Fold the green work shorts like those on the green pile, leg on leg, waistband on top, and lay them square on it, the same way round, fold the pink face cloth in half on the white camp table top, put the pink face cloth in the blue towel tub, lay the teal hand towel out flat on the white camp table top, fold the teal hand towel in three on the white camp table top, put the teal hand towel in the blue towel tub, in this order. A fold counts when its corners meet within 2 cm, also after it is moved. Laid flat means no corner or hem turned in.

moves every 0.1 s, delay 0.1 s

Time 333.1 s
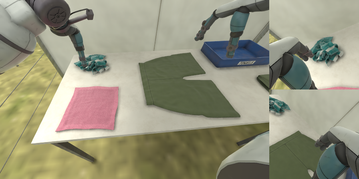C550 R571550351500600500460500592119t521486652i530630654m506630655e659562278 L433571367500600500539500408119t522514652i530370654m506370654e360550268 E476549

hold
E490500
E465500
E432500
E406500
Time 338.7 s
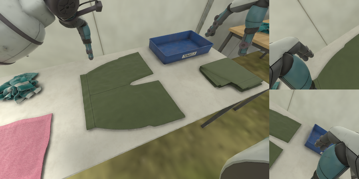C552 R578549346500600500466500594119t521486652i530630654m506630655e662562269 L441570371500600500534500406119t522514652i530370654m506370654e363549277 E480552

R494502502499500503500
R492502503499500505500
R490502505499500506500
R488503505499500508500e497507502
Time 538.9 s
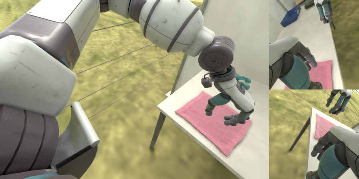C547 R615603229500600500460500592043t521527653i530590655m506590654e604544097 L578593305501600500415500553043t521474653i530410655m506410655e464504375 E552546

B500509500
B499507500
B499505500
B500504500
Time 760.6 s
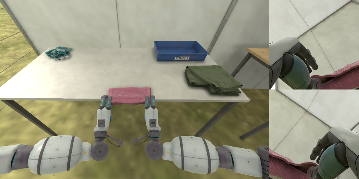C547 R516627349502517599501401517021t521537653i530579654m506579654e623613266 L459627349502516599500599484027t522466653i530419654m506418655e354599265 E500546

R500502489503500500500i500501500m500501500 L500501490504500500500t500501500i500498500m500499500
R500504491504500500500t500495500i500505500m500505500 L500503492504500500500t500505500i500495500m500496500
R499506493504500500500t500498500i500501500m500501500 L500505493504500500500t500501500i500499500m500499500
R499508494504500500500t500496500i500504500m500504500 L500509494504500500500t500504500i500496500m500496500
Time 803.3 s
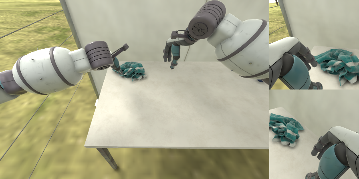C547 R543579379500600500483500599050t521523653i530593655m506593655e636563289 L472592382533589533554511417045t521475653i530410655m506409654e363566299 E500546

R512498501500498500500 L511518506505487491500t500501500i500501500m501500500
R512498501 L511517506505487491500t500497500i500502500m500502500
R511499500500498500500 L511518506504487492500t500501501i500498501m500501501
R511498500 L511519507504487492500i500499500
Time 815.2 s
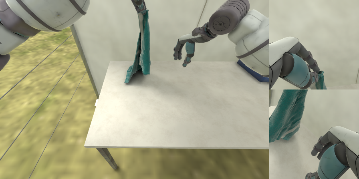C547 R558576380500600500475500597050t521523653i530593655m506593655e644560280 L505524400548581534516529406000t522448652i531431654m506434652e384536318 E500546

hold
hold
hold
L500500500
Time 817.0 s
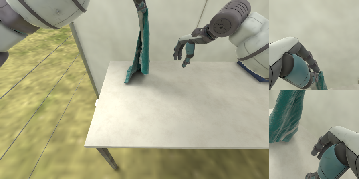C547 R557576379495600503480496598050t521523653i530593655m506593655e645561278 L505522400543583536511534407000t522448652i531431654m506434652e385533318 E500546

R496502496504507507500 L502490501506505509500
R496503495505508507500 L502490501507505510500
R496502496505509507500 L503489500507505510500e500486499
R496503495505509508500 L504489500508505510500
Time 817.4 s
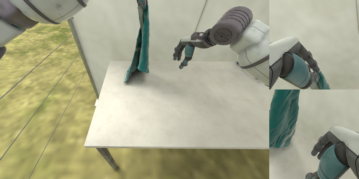C547 R555578378485598512494487599050t521523653i530593655m506593655e648564273 L506517401533585541497545411000t522448652i531431654m506434652e386528318 E500546

R495503495506509509500 L503488501508506511500
R495504495506510509500 L503489501508506512500
R495503495506510509500 L503488501508506512500
R494504494506510509500 L504488500509507512500
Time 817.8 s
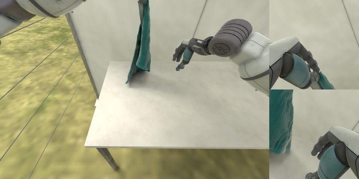C547 R552579377476595521508480598050t521523653i530593655m506593655e649567269 L507514402524584548484552416000t522448652i531431654m506434652e386524318 E500546

R494504494506510509500e502508491 L503487500509507513500
R494504494506511509500 L503488501509507513500
R494504494506511510500 L503486501509507513500e500483497
R493505494506511510500 L503488501509507513500
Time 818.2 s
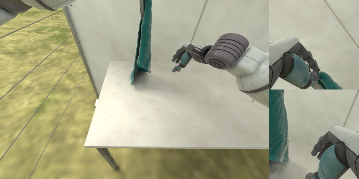C547 R550580375468589534526474593050t521523653i530593655m506593655e650571265 L508508402513581557465558426000t522448652i531431654m506434652e387519318 E500546

R493504494506511510500 L503486501509507513500t502481492
R493504494507512510500 L503488501509507514500
R493505495507512510500 L503487501510507514500
R492505494506512509500 L503487500510507513500
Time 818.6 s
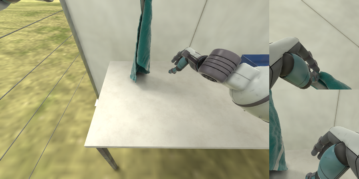C547 R546581372462578550548471583050t521523653i530593655m506593655e647582262 L509502403503573568444557441000t522448651i531431654m506434652e387511317 E500546

R492505494506512509500e488523502 L503487500510508513500
R492505494507512510500e487524502 L502488501509508514500
R492505494507511510500 L502487501509507514500e499485495
R492505494506511510500 L503488501509507513500e500484495
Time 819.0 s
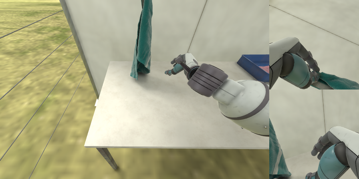C547 R544582371461568562564472572050t521523653i530593655m506593655e643589263 L510497404498564577429553454000t522448651i531431654m506434652e387507315 E500546

R493505495506512509500 L503487501509507513500
R492505495506511509500 L502489501509507513500
R491505495506511509500 L502489501509507513500
R492505495506511509500 L502489501509507513500
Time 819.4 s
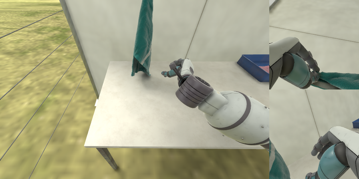C547 R540584369463556574578476558050t521523653i530593655m506593655e635601264 L511491405494552585415543469000t522448651i531431654m506434652e386501313 E500546

R492504495506511509500 L502489501508506512500
R492504495506510508500 L502489501508506511500
R492504496506510508500e477521503 L502490501508506511500
R493505496505509508500e477519503 L501490501508506511500
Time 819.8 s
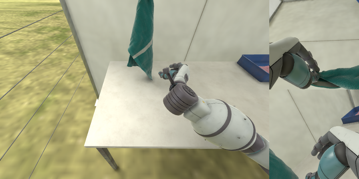C547 R538585367468544584589483543050t521523653i530593655m506593655e625612265 L512486406494539592406529482000t522447651i531431654m506434652e386497311 E500546

R493504496505509508500e477519503 L501490501507506511500
R493504496504508507500 L501492501506505510500
R494503497504508506500 L501491500506505509500
R494503497504508506500 L501494501506505509500e500488494
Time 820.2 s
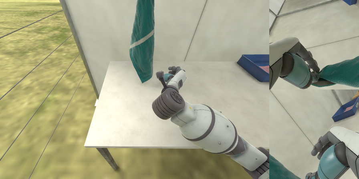C547 R535586365475535590595491530050t521523653i530593655m506593655e615620266 L512481406497528596401515492000t522447651i531431654m506434652e386492309 E500546

R494503498504507506500e474520497 L501493501506504508500e500487494
R495502498504506505500e473522493 L501493501505503507500
R496502497503505504500e476519492 L501493500504503506500
R498502498502503503500 L500497500502502504500
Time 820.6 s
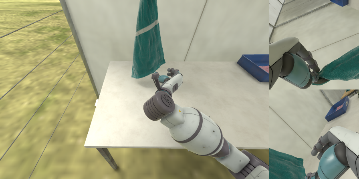C547 R533587365482528594598498520050t521523653i530593655m506593655e605628265 L513478407500519598400504499000t522447651i531431654m506434652e386487307 E500546

hold
hold
hold
hold
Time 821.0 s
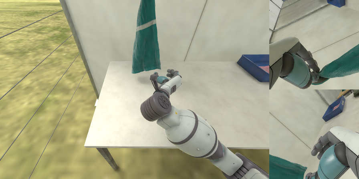C547 R533587364483525595599500517050t521523653i530593655m506593655e601631263 L513477407501517598400500501000t522447651i531431654m506434652e386486306 E500546

hold
hold
hold
hold
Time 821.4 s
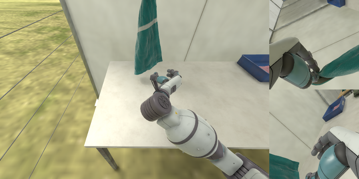C547 R533587364483525595599500517050t521523653i530593655m506593655e601631263 L513477407501517598400500501000t522447651i531431654m506434652e386486306 E500546

hold
hold
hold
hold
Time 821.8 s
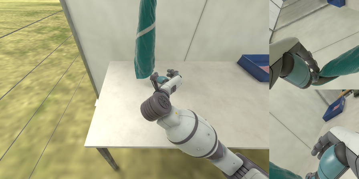C547 R533587364483526595599500517050t521523653i530593655m506593655e601631263 L513477407501517598400500501000t522447651i531431654m506434652e386486306 E500546

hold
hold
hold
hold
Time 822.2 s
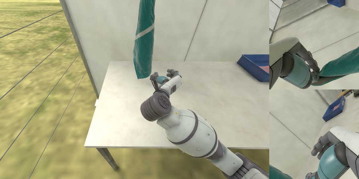C547 R533587364483526595599500517050t521523653i530593655m506593655e601631263 L513477407501517598400500501000t522447651i531431654m506434652e386486306 E500546

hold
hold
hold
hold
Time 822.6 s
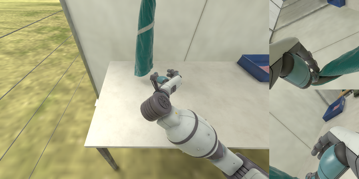C547 R533587364483526595599500517050t521523653i530593655m506593655e601631263 L513477407501517598400500501000t522447651i531431654m506434652e386486306 E500546

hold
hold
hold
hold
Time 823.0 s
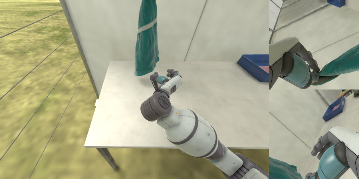C547 R533587364483526595599500517050t521523653i530593655m506593655e601631263 L513477407501517598400500501000t522447651i531431654m506434652e386486306 E500546

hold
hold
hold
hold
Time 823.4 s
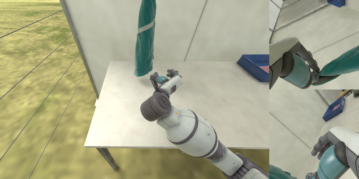C547 R533587364483526595599500517050t521523653i530593655m506593655e601631263 L513477407501517598400500501000t522447651i531431654m506434652e386486306 E500546

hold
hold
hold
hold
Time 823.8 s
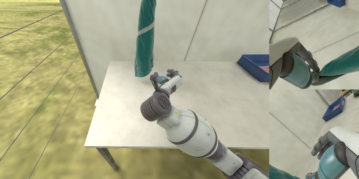C547 R533587364483526595599500517050t521523653i530593655m506593655e601631263 L513477407501517598400500501000t522447651i531431654m506434652e386486306 E500546

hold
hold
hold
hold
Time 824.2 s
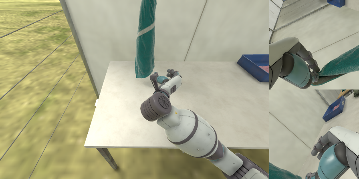C547 R533587364483526595599500517050t521523653i530593655m506593655e601631263 L513477407501517598400500501000t522447651i531431654m506434652e386486306 E500546

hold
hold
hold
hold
